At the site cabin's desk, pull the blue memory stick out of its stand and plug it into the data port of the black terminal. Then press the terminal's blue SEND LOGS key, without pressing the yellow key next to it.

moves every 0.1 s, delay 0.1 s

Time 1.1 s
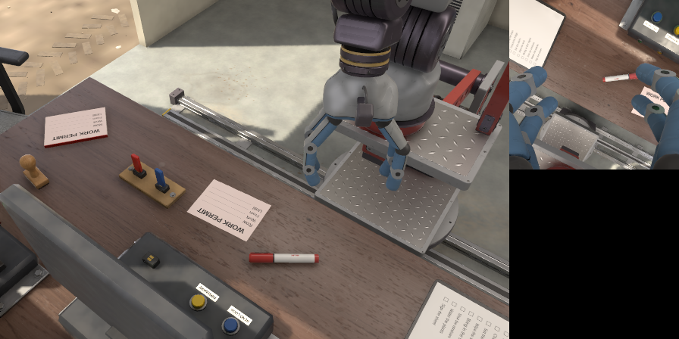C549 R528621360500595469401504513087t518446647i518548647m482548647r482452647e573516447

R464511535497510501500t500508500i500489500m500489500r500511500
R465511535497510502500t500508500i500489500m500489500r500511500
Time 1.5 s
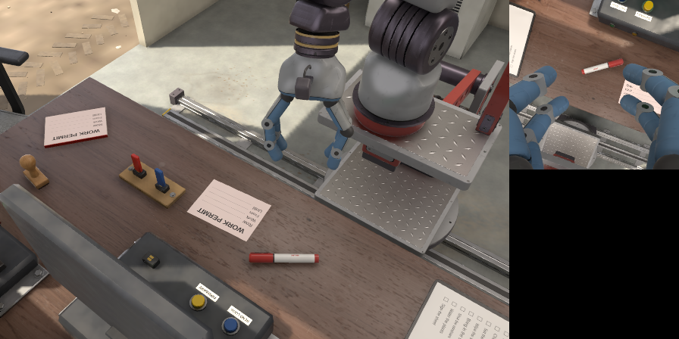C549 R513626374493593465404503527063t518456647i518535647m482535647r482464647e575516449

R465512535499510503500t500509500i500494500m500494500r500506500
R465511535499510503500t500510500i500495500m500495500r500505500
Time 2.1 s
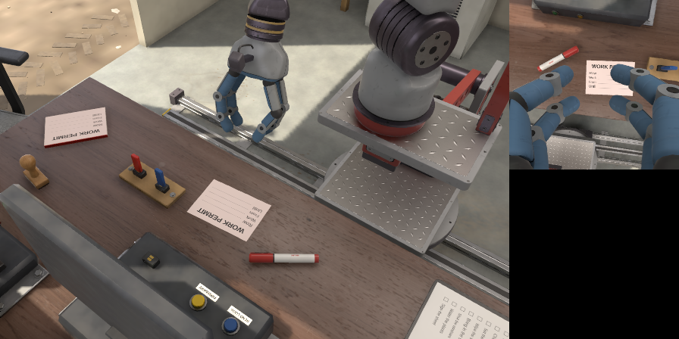C549 R493633394482592464411500545037t518472647i518524647m482524647r482475647e571516445

R465518532501508503500t500498502i500510503m500510503r500490503
R464519531502506503500
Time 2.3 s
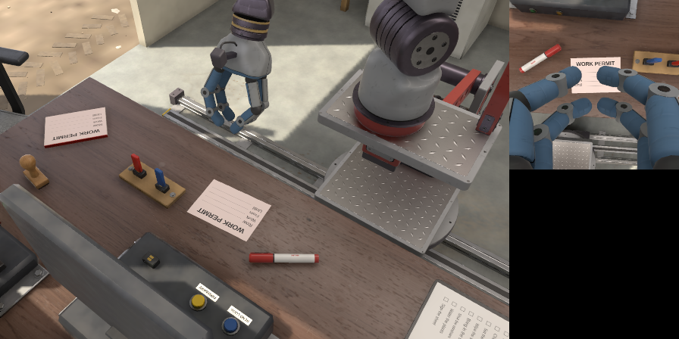C549 R484637402477591466415498552020t518478645i518514643m482514643r482486643e566516444

R465522529503505502500
R466525526503505501500r500498500
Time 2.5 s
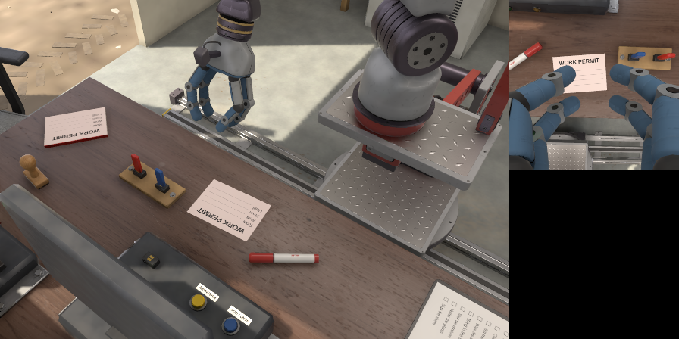C549 R476641409475591468417496555035t518474647i518525647m482525647r482475647e559517443

R467530523503504500500
R468534519503503498500
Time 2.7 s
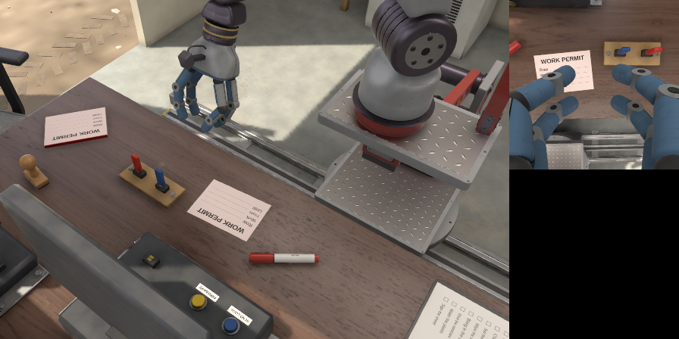C549 R469646414473592471419495558036t518474647i518526647m482526647r482474647e550518442

R472535514502502497500
R478534508502501497500
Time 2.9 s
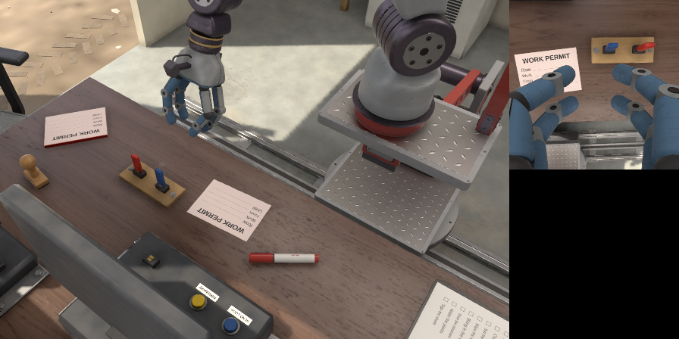C549 R463654418475593473420496559036t518474647i518526647m482526647r482474646e540521442

R484530503502500497500
R489527499501500497500
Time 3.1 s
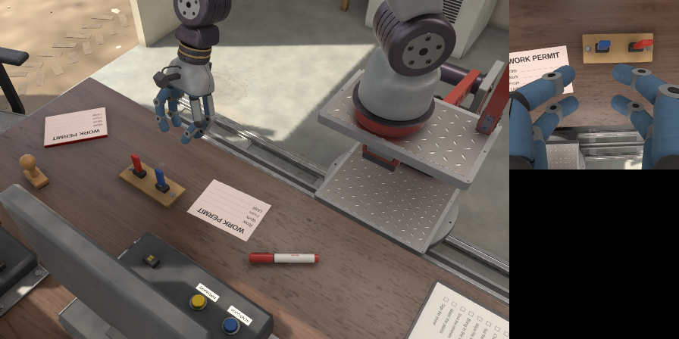C549 R458661419477594474420497560036t518474647i518526647m482526647r482474646e530525441

R493520497500499497500
R496515497500499498500
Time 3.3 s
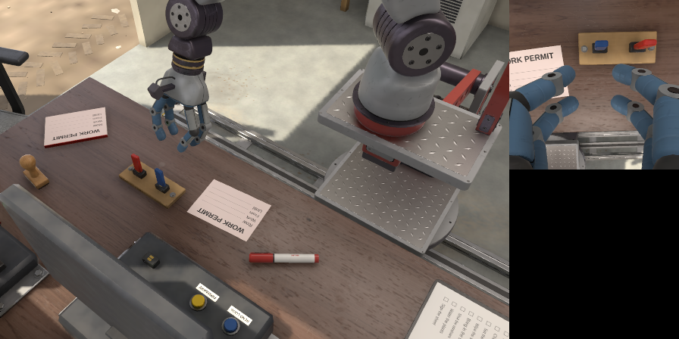C549 R456666419479594474420499559036t518474647i518526647m482526647r482474646e523528441

R498508498
R499504499500500499500
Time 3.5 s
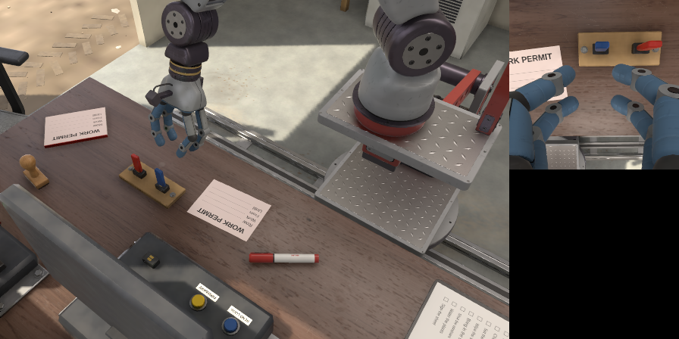C549 R456669419481595474419500559036t518474647i518526647m482526647r482474646e519530440

hold
hold
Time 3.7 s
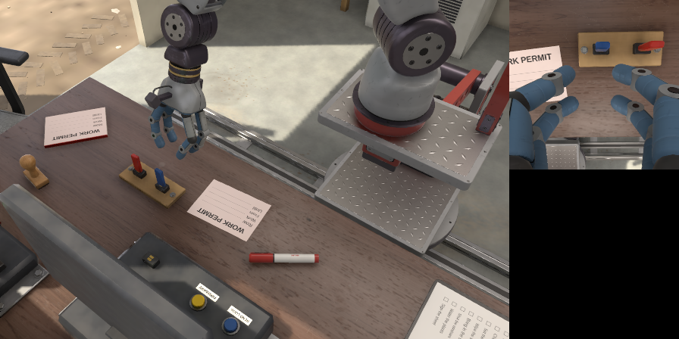C549 R456669418481595474419500559036t518474647i518526647m482526647r482474646e518531440

R500500500
R496504497
R491508495t500502500i500498500m500498500r500501500
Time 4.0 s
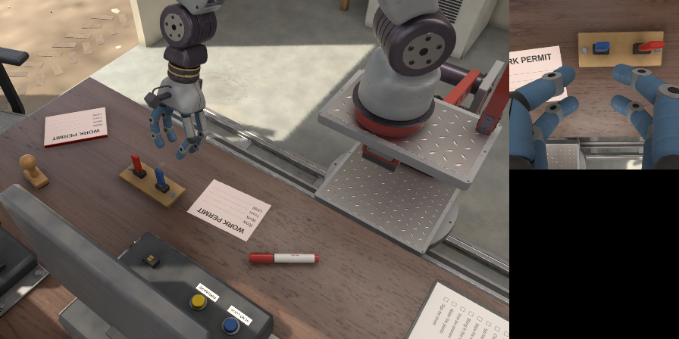C549 R456669418482595474419500559036t518474647i518526647m482526647r482474646e518531440

R488514493t500506500i500494500m500494500r500505500
R487518492
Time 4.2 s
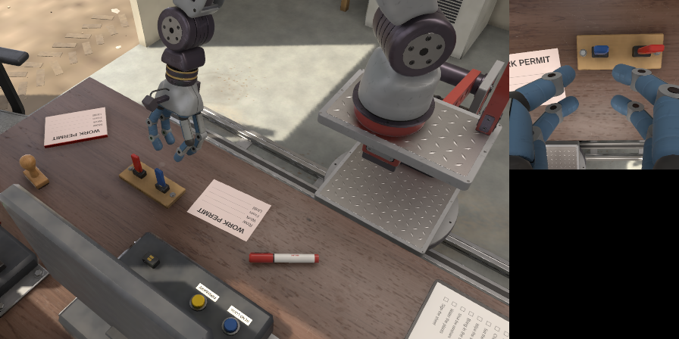C549 R454671417482595474419500559036t518474647i518526647m482526647r482474646e516532439

R489521493501501501500t500506500i500494500m500494500r500505500
R491521495t500506500i500494500m500494500r500505500
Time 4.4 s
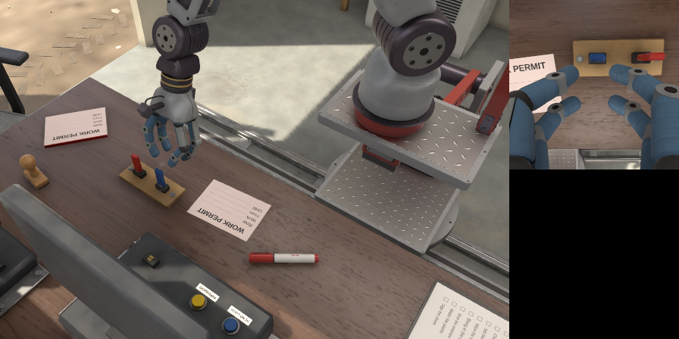C549 R451674416482595474419501559027t518479647i518522647m482522647r482478646e512535438

R495518496500500500500t500506500i500494500m500494500r500505500
R498515497t500506500i500494500m500494500r500505500
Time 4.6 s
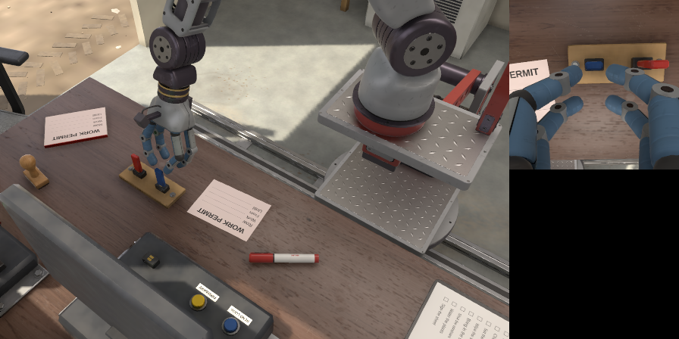C549 R450678415481595475420499559023t518481647i518520647m482520647r482479646e508538437

R499509499t500500499i500494499m500494499r500505500
R499505499i500499499m500494499r500505500
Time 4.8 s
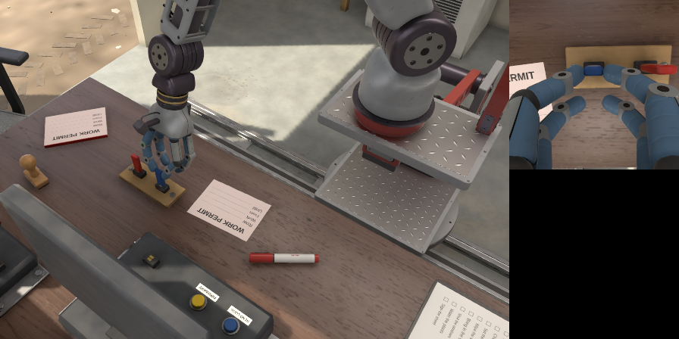C549 R449682414481595475419500559016t518484647i518516647m482515647r482483646e505540436

Rm500494500r500505500
Rr500505500
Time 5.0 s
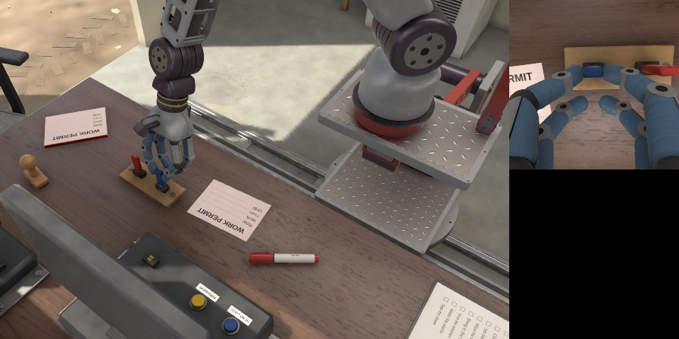C549 R448683414481595474419500559017t518483647i518515647m482512646r482486646e504541436

R500501500t500499500m500496500r500505500
Rm500495500r500505500
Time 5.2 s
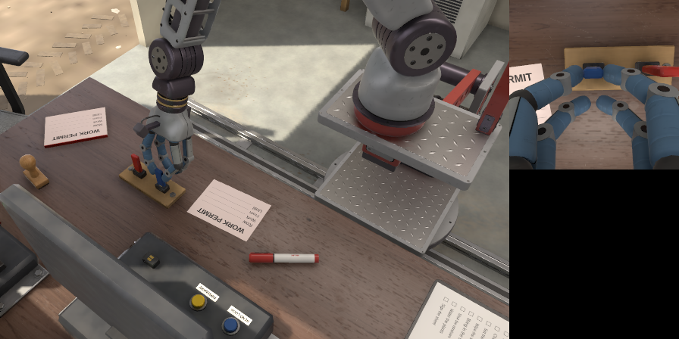C549 R448683414481595475419500559017t518483646i518516647m482509647r482489647e504541436

Rr500505500
Rt500506498i500491497m500491496r500509496
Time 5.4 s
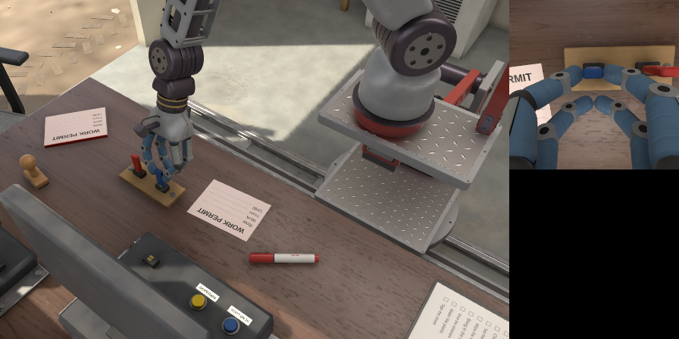C549 R448683414481595475419500559018t518482646i518516646m482507647r482491647e504541436

Rt500522490i500469484m500471480r500529481
Rt500534479i500454466m500456461r500544462
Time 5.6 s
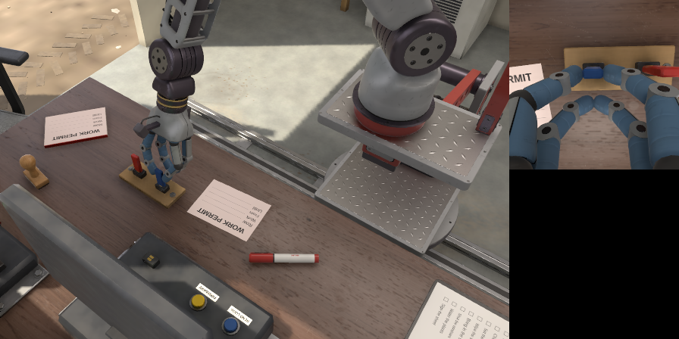C549 R448683414481595475419500559017t518483646i518516646m482506647r482493647e504541436

Rt500536476i500451460m500454455r500546456
Rt500536476i500451460m500454456r500546457
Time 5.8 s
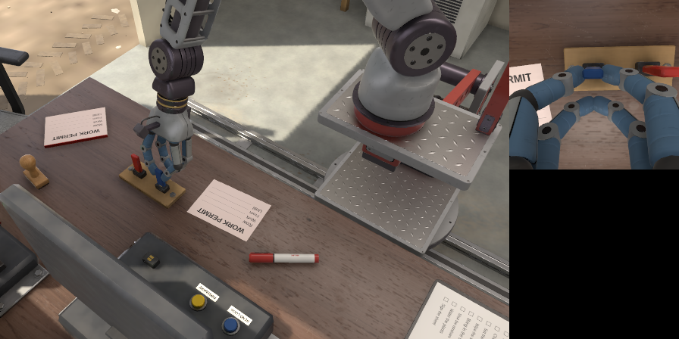C549 R448683414481595475419500559012t518486645i518514645m482504645r482495645e504541436

R500498500
R500495500t500535477r500546458
R500491500
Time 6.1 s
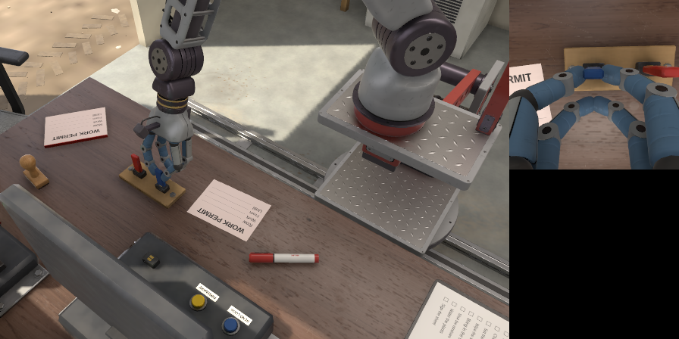C549 R448683414481595475419500559012t518486645i518514645m482504645r482495645e504541436

R500483500
R500476500
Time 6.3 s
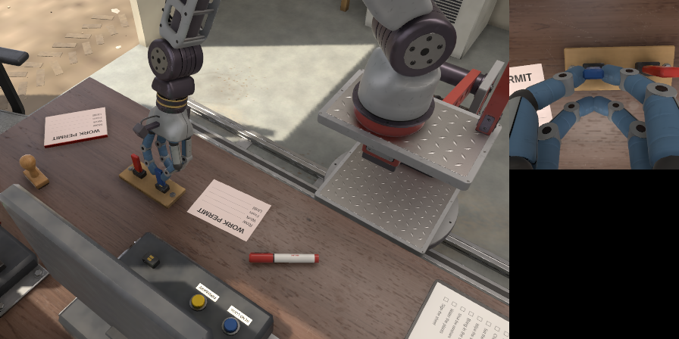C549 R448682414481595475419500559012t518486645i518514645m482504645r482495645e505540436

R500471497
R501466491
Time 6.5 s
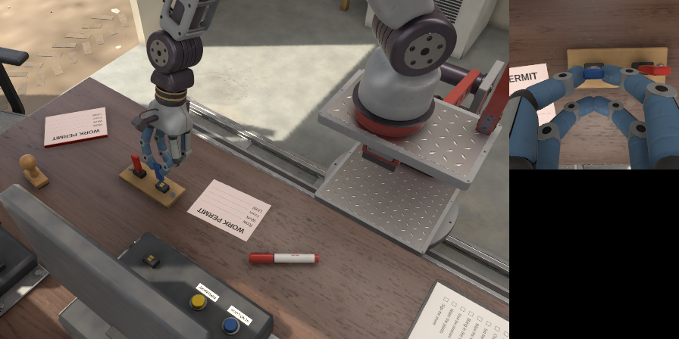C549 R448677414481595475419500559012t518486645i518514645m482504645r482495645e508538436

R503469476
R505475462
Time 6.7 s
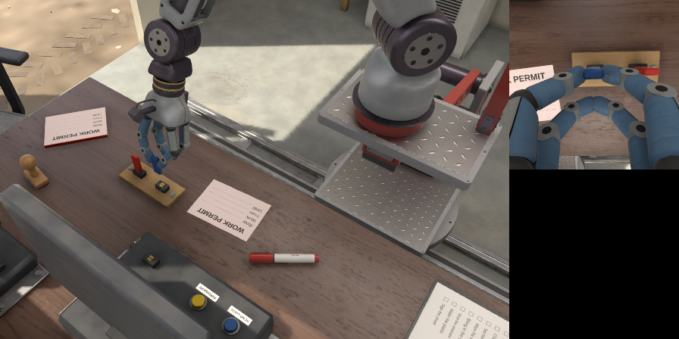C549 R449670412481595475419500559012t518486645i518514645m482504645r482495645e514534436

R506487451
R507495447
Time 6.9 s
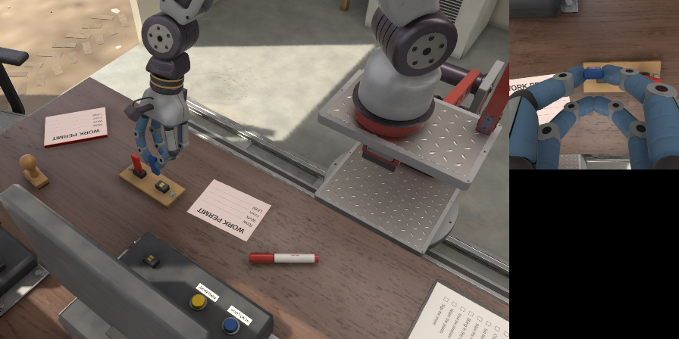C549 R450665405481595475419500559012t518486645i518514645m482504645r482495645e518532433

R506501445
R506501447
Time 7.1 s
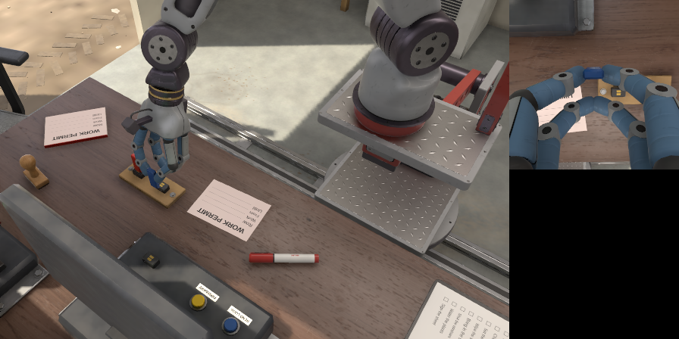C549 R451664394481595475419500559012t518486645i518514645m482504645r482495645e519532428

R506503452
R506503458
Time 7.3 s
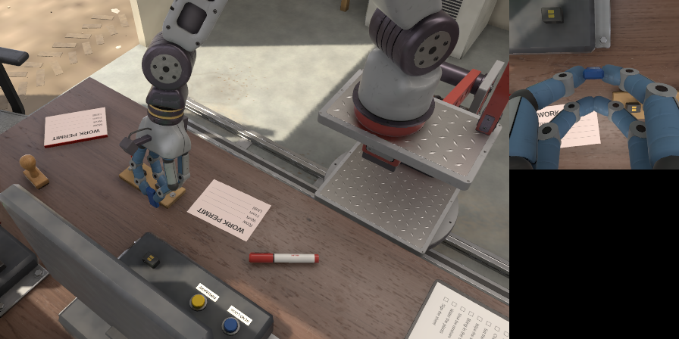C549 R452664383481595475419500559012t518486645i518514645m482504645r482495645e519533422

R504504466
R503505473
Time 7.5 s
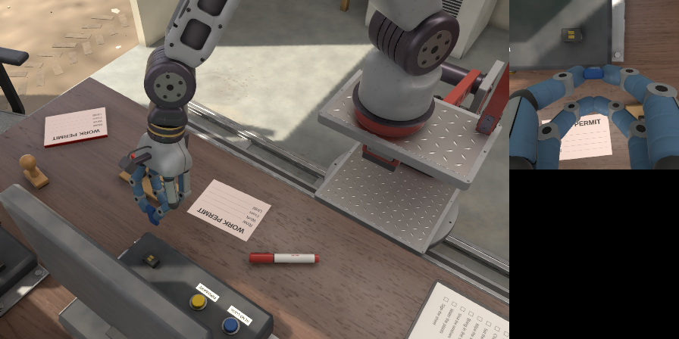C549 R453665374481595475419500559012t518486645i518514645m482504645r482495645e519534418

R502504481
R502503488
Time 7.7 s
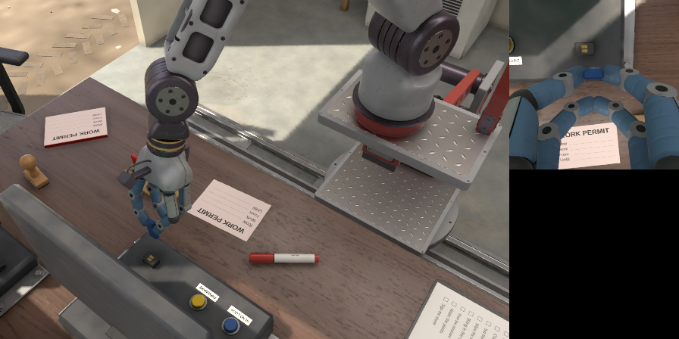C549 R454666368481595475420500559012t518486645i518514645m482504645r482495645e519535415

R501501494
hold
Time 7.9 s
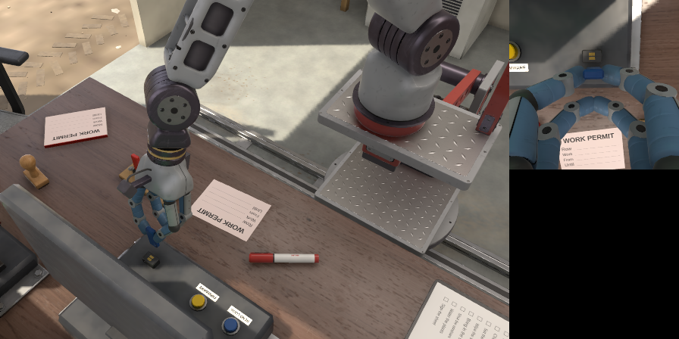C549 R454666365481595475420500559012t518486645i518514645m482504645r482495645e519536413

hold
hold
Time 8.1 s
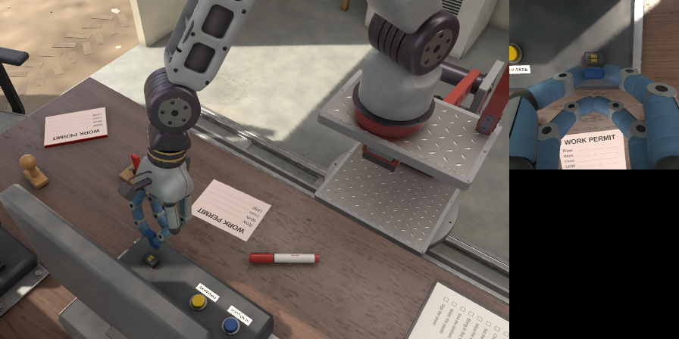C549 R454667365481595475419500559012t518486645i518514645m482504645r482495645e519536413

R497502497500500501500
R495504494500500502500
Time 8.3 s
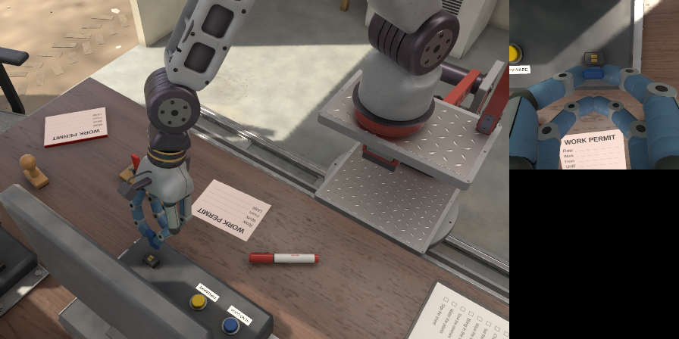C549 R454666365481595475420500559012t518486645i518514645m482504645r482495645e519536413

R495506493501500502500
R496507494
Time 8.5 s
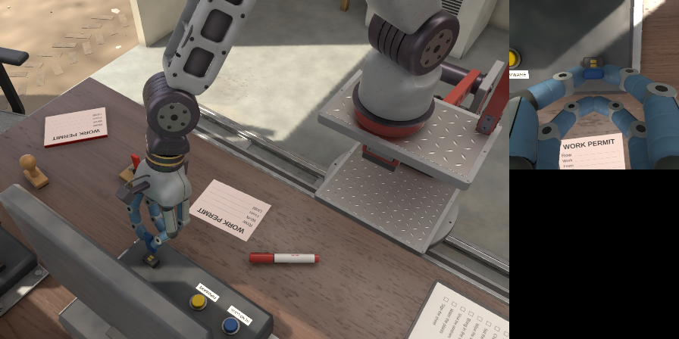C549 R453667363480595475420498559012t518486645i518514645m482504645r482495645e518537412

R497508496
R499507498
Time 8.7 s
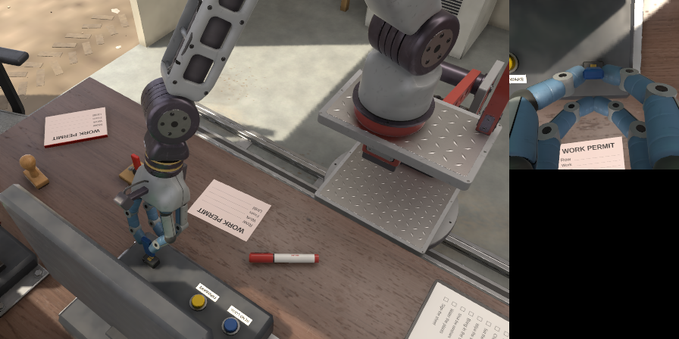C549 R452669362479595476420498559012t518486645i518514645m482504645r482495645e517538410

R500506500
R500506500
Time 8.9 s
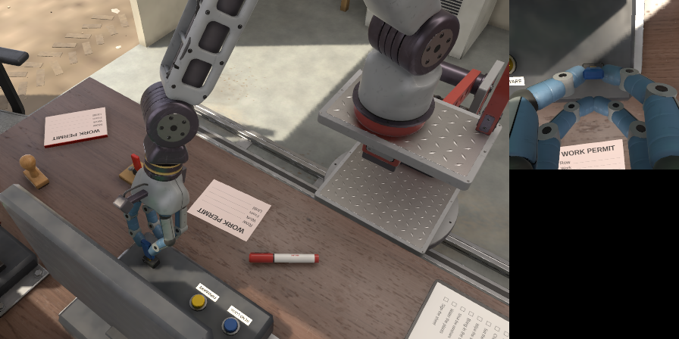C549 R452670362479595476420498559012t518486645i518514645m482504645r482495645e516539410

R500506500
R501507501
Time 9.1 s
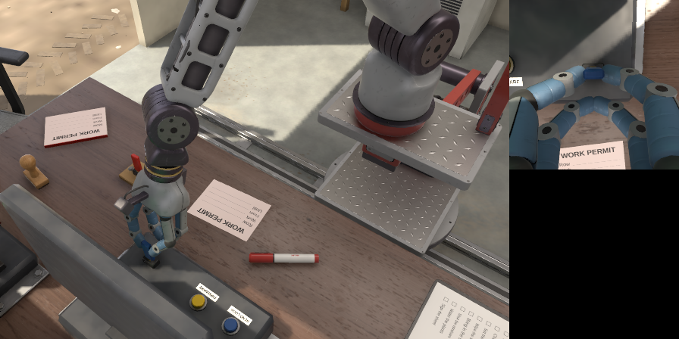C549 R452671362479595476420498559012t518486645i518514645m482504645r482495645e516540409

R502511501
R502514501
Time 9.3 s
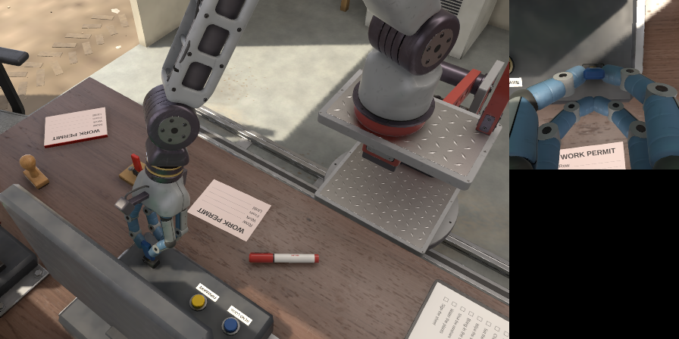C549 R452672362479594475420497559012t519487644i518514645m482504645r482495645e516540409

R503516501
R503517502
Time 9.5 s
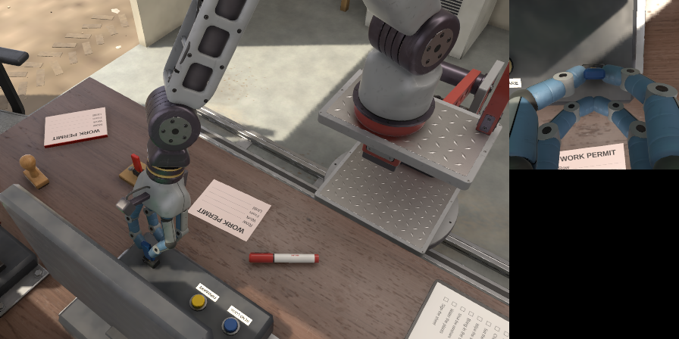C549 R452672361478594474420497559011t519487644i518514645m482504645r482495645e515540409

R503517502
hold
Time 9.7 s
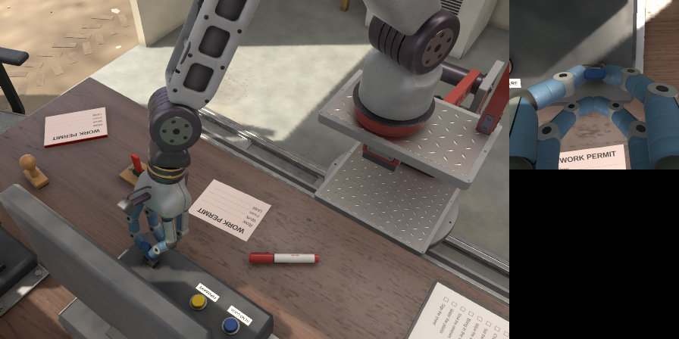C549 R452672361477594474420497559011t519487644i518514645m482504645r482495645e515540409

hold
R502511501
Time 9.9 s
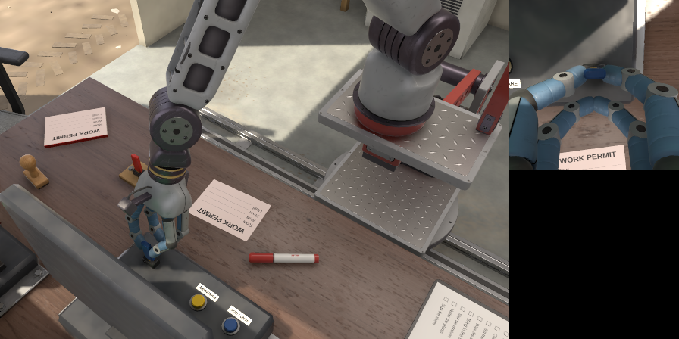C549 R452672361477594474420497559011t519487644i518514645m482504645r482495645e515540409

R501506501t499527485i500459474m500462470r500538471
R500503501t500510496i500484494m500485492r500515492
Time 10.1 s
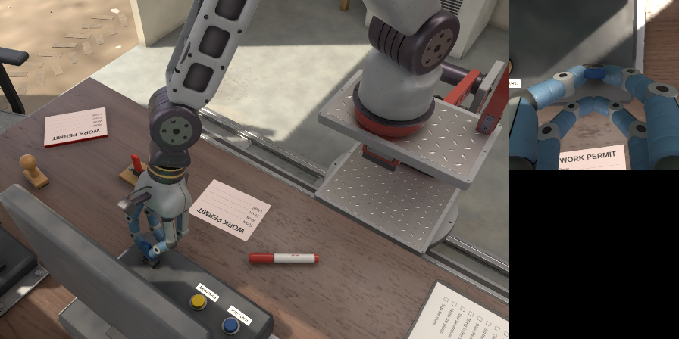C549 R452672361477594474420497559011t519487644i518514645m482504645r482495645e515540409

R500500501t501500500i500499500m500499500r500501500
R500499500t500500499i500499500m500501500r500499500
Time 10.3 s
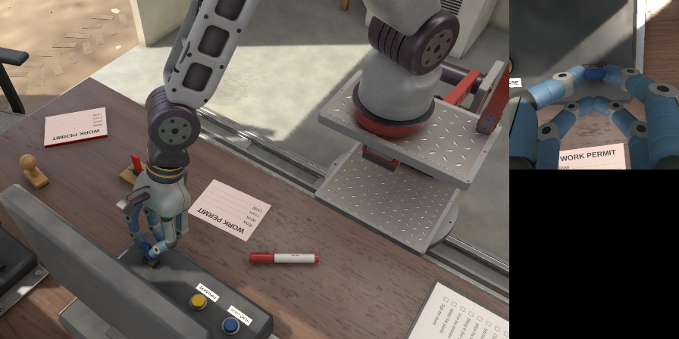C549 R452672362478594475420497559012t519486644i518515645m482504645r482495645e515540409

Rt500500499i500500499
R500500500i500500499m500500499r500500499
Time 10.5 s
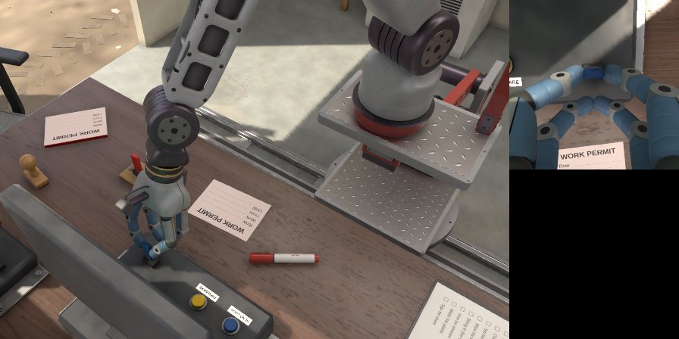C549 R452672362479595475420498559016t519484644i518516646m482506646r482492646e516540409

R500499500t500499499i500502499m500501499r500499499
R500498500t500492501i500507501m500508500r500492500
